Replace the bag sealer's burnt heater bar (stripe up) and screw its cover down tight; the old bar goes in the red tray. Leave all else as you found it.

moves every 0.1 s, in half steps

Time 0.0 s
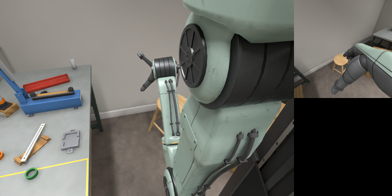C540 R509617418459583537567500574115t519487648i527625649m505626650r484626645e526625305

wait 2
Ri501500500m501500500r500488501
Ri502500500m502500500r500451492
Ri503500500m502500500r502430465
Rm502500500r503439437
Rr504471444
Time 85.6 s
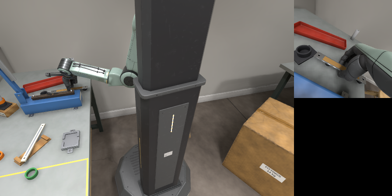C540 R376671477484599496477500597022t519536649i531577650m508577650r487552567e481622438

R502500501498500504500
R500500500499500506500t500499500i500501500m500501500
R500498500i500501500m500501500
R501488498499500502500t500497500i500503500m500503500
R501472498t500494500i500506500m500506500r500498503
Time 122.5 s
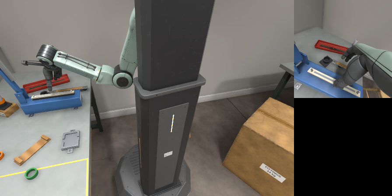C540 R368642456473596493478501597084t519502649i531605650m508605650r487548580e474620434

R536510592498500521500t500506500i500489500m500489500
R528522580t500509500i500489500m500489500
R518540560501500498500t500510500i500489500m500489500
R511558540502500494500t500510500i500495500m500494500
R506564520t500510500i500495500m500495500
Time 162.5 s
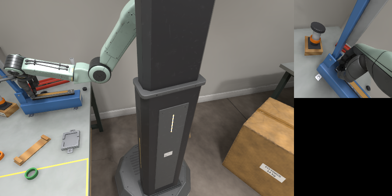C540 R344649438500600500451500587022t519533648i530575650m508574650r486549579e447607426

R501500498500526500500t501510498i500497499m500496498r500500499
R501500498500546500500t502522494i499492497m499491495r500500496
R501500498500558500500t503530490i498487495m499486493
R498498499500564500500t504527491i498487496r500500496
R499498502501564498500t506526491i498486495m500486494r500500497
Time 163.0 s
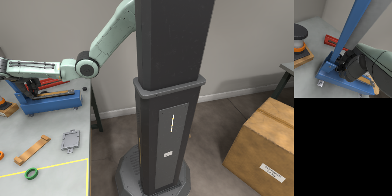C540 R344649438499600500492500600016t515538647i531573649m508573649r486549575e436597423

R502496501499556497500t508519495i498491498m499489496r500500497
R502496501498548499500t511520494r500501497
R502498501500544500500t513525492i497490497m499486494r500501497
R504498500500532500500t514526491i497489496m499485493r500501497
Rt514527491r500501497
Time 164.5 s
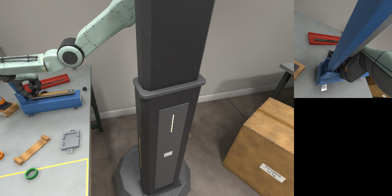C540 R344649438500600500532500595022t512534648i532575650m507575649r486550569e423582421

R500478500t505490500i499512499m500509500r500499506
R507474505501498503500t506491501i499511500m501509501r500499507
R517476512503496508500t505495501i500506500m501506500r500499507
R524480515503494512500t503500501r500499505
R531486520503492514500r500499504
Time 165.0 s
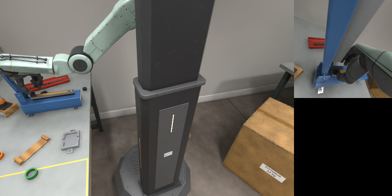C540 R347642441493600501528501596040t519526649i531586650m508585650r486549578e430591423

R537496525504492515500t501501500
R539502526504490515500
R541502526504490515500
R547502533504490517500
R555502539503486519500
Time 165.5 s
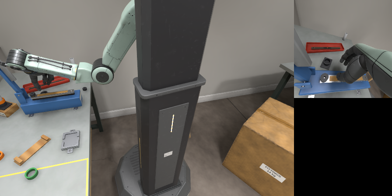C540 R358642449477597503518502598040t519527649i531586650m508586650r486548580e450609427

R561502544504486517500
R569502552503484514500
R577502558501480513500
R583502565500478509500
R588500569501478503500
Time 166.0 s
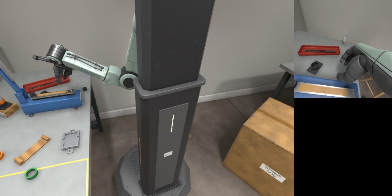C540 R379642464466594498499502600040t519527649i531586650m508586650r486548580e479622434

R588502569502478494500
R586506568503478488500
R576520561505480483500
R563540551506484481500
R546558535505488485500
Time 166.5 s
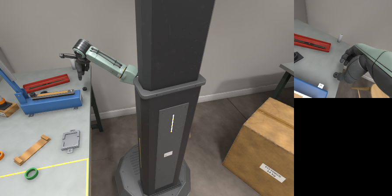C540 R400649481479598495480501598040t519527649i531586650m508586650r486548580e499625436

R528574521505492489500
R513574510
R504558502501500498500
R500536500
R500518500
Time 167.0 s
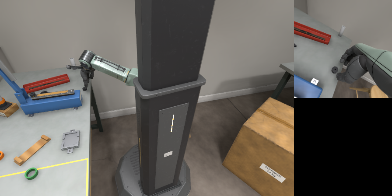C540 R403664483483598496477500597040t519527649i531586650m508586650r486548580e505625435

hold
R500500500
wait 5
R498500499
hold
hold
hold
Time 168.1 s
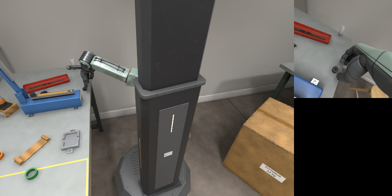C540 R403664483483598496477500597040t519527649i531586650m508586650r486548580e505625435

R496500498502500496500t500501500i500501500
R490502498501500492500t501505499i499499500m500498500r500500499
R483508495503500484500t500501500i500500501m500499500r501500500
R477512492504500480500t500503500i500499500
R481516494504500482500t500498500i500499500r500500501
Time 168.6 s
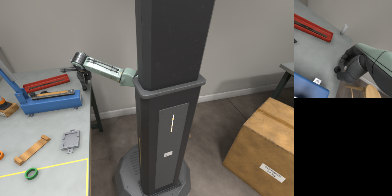C540 R399666482495600499477500597036t519529649i531585650m508584649r487548579e497625437

R486520496504500486500
R493524497t500498500
R498526499501500498500
R502522501
R500514500
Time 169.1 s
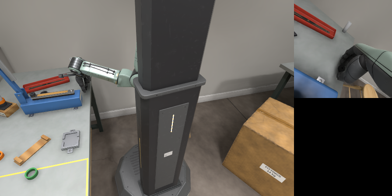C540 R398672481500600500478500597038t519528648i531585650m508584649r486548580e493624437

hold
hold
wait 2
R500500500500498500500t500501500i500499500m500499500
R500500500500496500500t500504500i500496500m500496500
R502500501500496500500
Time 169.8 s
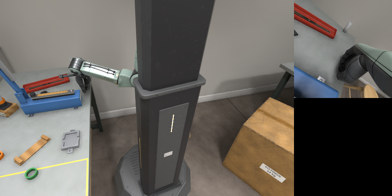C540 R398673481500600500476500597036t519529648i531583650m508583650r486548580e494625437

R502500501500496500500t500504500i500496500m500496500
R500500500500496500500t500504500i500496500m500496500
R500500500500496500500i500496500m500496500
R500500500500494500500t500503500i500496500m500496500
R500500500500494500500t500504500i500496500m500496500
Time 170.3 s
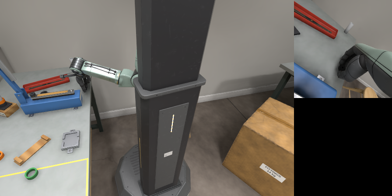C540 R398673481500600500472500596024t520534648i531577650m508577650r486548580e495625437

R500500500500496500500i500496500m500496500
R500498500500496500500t500499500i500496500m500501500
R500486500t500501500i501500500m500499500
R500470500t500507498i500498499m500497498r500500499
R500444500t501514497i499496499m500493498r500500496
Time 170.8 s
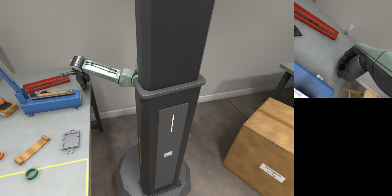C540 R398670481500600500469500595021t520535649i531574650m508576650r486548580e495625437

R501422498499498502500i499495499
R500408491498492504500t501512497i499495498r500500496
R498408480497484507500t501513496i499494497m499493497r500500497
R495422465493472512500t501514496i499493498m499492497r500500497
R494440454492462514500t501515496r500500497
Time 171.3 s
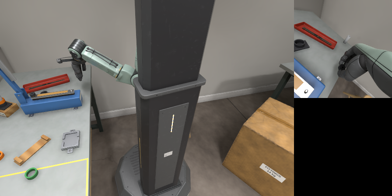C540 R397647477494600497457500590018t520537648i531574649m508575650r487548574e495625437

R493466445493454510500m500492497r500501497
R491488440495450507500i498493498r500501497
R488498438497448503500
R487500435501448498500r500501497
R486500437507452494500
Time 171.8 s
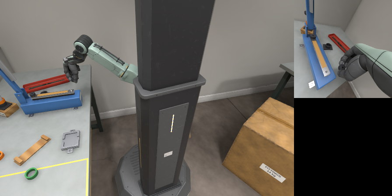C540 R395642462492599491424500565018t520537648i531574650m508575650r487549570e501625436

R488502442512456492500
R491506455512466492500r500502499
R494510469509476495500
R496516483505486498500
R500520496
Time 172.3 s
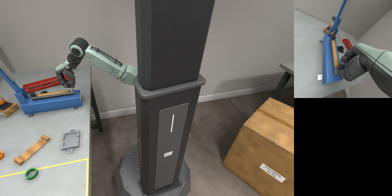C540 R393644449500600500407500536018t520537648i530574650m508575650r486552568e499625436

R501512498
hold
R500500500
hold
hold
R498502499
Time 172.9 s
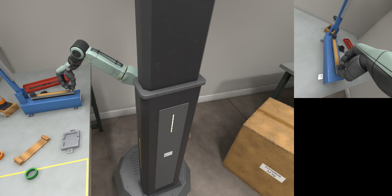C540 R393646449500600500407500536018t520537648i530574650m508575650r486552568e500625436

R498506499
R498510499
R500512500
R500510500500506500500
R500506500500516500500
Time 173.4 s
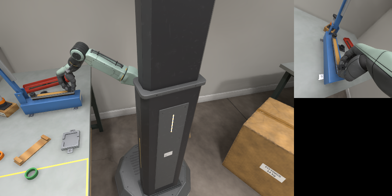C540 R393648449500600500408500539018t519537648i530573650m508575650r486552568e501625435

R500504500500536500500
R500504500500556500500
R500504500501568498500
R499504502501576498500
R499502502501572498500
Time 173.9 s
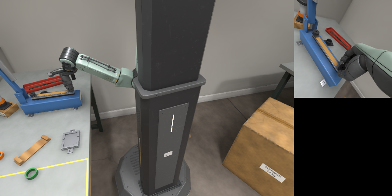C540 R392648449499600500445500583018t519537648i530573650m508575650r486552568e494625434

R500500500501554498500
R500500500500534500500
R499496502500516500500
R500492500
hold
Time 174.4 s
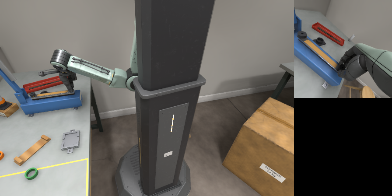C540 R392648449500600500464500593018t519537649i530573650m508575650r486552568e486623433

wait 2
Rt502510497i499496498m500495498
R501494503498502504500t500502500i500499500m500499500
Rt500499500i500501500m500501500
R502496501498502504500
R502498501498502504500t500500499i500501500m500501500
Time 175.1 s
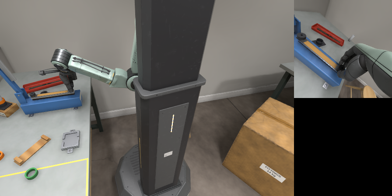C540 R392647449497600499465500594022t519534649i530574650m508576650r486552568e487624433

R502500501498502504500i500501500m500501500
R502500501498502506500t500497500i500504500m500504500
R502500501499504508500t500493500i500508500m500507500r500498504
R506502502495510522500t501490500i500511500m500509500r500499506
R509504504490514533500t501493500r500499506
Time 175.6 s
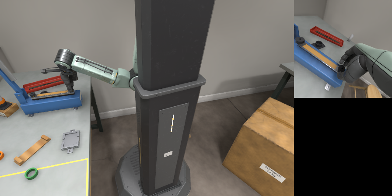C540 R392647449487599497470499595035t519528649i531582650m508583650r487550571e492624433

R509504504489514530500t500497500r500499507
R507502503493510521500
R502502501497506512500r500498505
hold
hold
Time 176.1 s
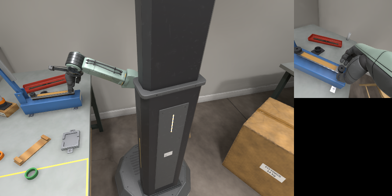C540 R393648450470595493478500597042t519525649i531587650m508586650r487548579e501625435

hold
hold
R498500514
R493502525
R482502521
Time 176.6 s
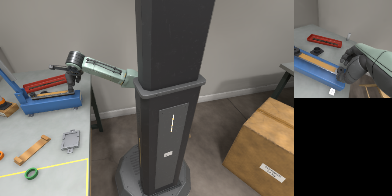C540 R392648452470595493477500597045t519523649i531587650m508586650r487548580e501625435

R472500514t501503500
R474500519t501507500
R483502530t501510499
R498502534t500512499
R513500534t497513498
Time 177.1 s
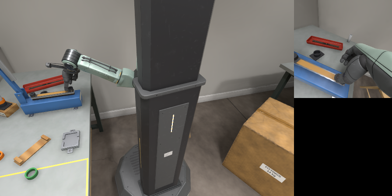C540 R387648458470595493478500597044t525523649i531587650m508586650r487548580e496625435

R529500524t494509499
R536502511t493503499
R535502495t493499500
R528502481t495496500
R516500474t500494501
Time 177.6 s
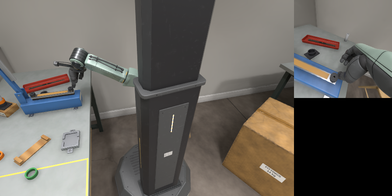C540 R395648460470595493478500597035t517532647i531587650m508586650r487548580e504625435

R502500470t502493501
R489500471t504493501
R474500475t505493501
R464502489t508495502
R462502503t509499501
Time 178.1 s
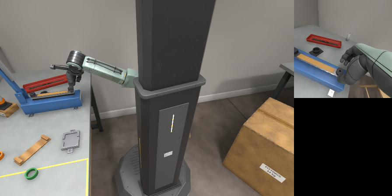C540 R392648453470595493477500597048t516519649i531587650m508586650r487548580e500625435

R470500520t507504501
R481500529t504506500
R497498531t501508499
R512498532t498509499
R526500525t494508499
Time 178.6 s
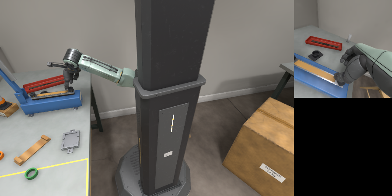C540 R387648459470595493478500597045t528522649i531587650m508586650r487548580e497625435

R536502513t491505499
R537504496t490500500
R531504483t491496500
R516502472t494493501
R501502468t497492501
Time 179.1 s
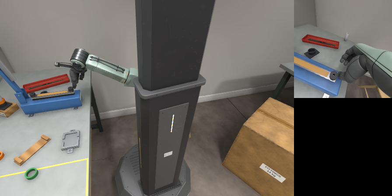C540 R396648458470595493478500598035t516532648i531587650m508586650r487548580e504625435

R487502470t500491501
R475502476t503492501
R465502489t506494501
R463500504t508499501
R470500518t508504500
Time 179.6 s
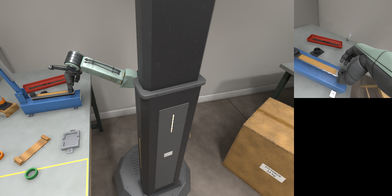C540 R390649453470595493477500597050t516517649i531587650m508586650r487548580e498625435

R481500529t506507500
R498498534t503509499
R513498534t499511499
R526500525t495509499
R534502513t492506499
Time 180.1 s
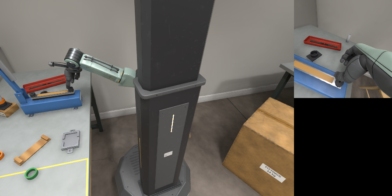C540 R389648461470595493478500598039t527529648i531587650m508586650r487548580e498625435

R536502498t491501500
R531502483t493497500
R516502472t495494501
R501500468t498493501
R486502472t500493501
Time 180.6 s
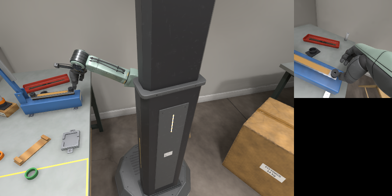C540 R396648456470595493478500597037t515530648i531587650m508586650r487548580e504625435

R475502478t503493501
R465500489t506495501
R462500503t508500501
R470500520t508504501
R482500531t506507500
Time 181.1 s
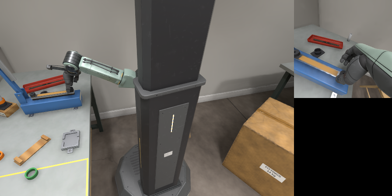C540 R388649454470595493477500597050t520517649i531587650m508586650r487548580e497625435

R498498534t503510499
R513498534t499511499
R526500525t495510499
R534500513t492505499
R536502498t491500500
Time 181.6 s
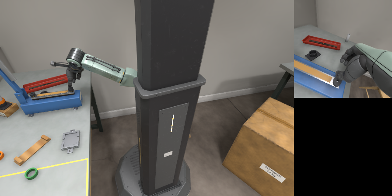C540 R390649461470595493478500598036t525531648i531587650m508586650r487548580e500625435

R529502484t493496500
R516502474t495494501
R502500466t497493501
R490502458t500492501
R482502457t503492501
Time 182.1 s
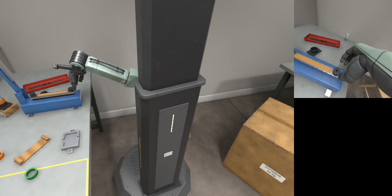C540 R395649454470595493478500597040t514528648i531587650m508586650r487548580e504625435

R484500471t505495500
Rt503499500
Rt502501500
Rt501502500
hold
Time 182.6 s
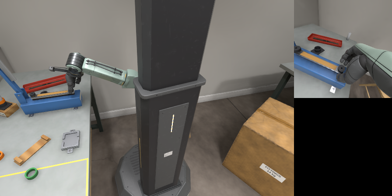C540 R393649450470595493478500597043t519524649i531587650m508586650r487548580e502625435

hold
R497500512
R492500523
R483500519
R473500512t501503500
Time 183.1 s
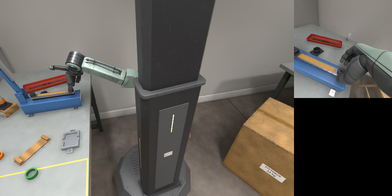C540 R391649453470595493477500597047t518520649i531587650m508586650r487548580e500625435

R472500519t501507500
R482502527t501509500
R497500531t500511499
R512500533t498511499
R525500524t495508498
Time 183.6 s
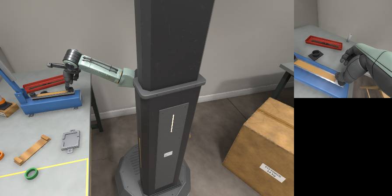C540 R388649459470595493478500598040t525528649i531587650m508586650r487548580e497625435

R531500514t493504499
R533502499t493499500
R530502487t495495500
R518500478t497493501
R507500473t500494501
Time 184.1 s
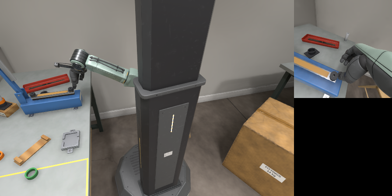C540 R395649459470595493478500598036t516531647i531587650m508586650r487548580e504625435

R493500471t502493501
R483500469t504491502
R483500469t506492501
R486500468500498500500t509493502
R492500479503488499500t508497501
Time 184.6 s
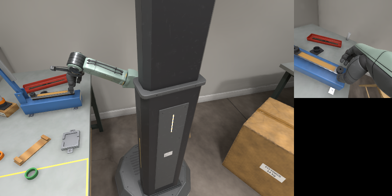C540 R394649452470595493477500597044t517524649i531587650m508586650r487548580e502625435

R498500495504476500500t501501500
R501500503504462500500t499503499
R501498503507450499500
R500498500509444500500t499502500
R498498499509442500500
